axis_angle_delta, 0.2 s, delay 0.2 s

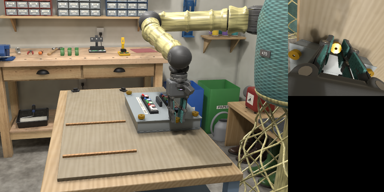R 581 10 90, 0 0 -100, 100 -10 0, 23. Base. Camera 1054 1020 528, -30 -90 -31, -95 31 2

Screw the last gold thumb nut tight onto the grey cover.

position: -0.7 -1.8 3.0; rotation: -0.05 0.03 1.00 6.0; gripper: 1.3
base: 0.0 0.0 0.0
